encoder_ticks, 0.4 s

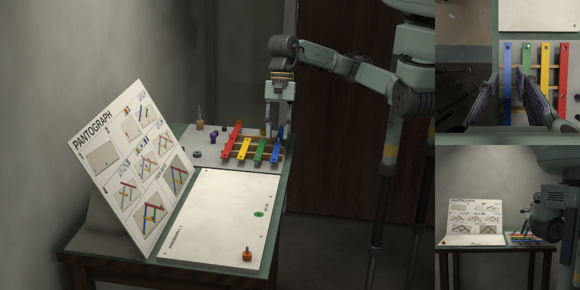R joints 120 83 -69 125 -72 95 -32, 476 -275 79, 25 22 -94, 65 -76 0, 34. Torso joints 619. Base. Camera 1481 759 706, -55 -72 -42, -79 61 0
3410,2991,1257,3476,1224,3123,1679,34,619,0,0,2048

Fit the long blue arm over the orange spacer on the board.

3411,2918,1233,3492,1154,3146,1675,34,619,0,0,2048
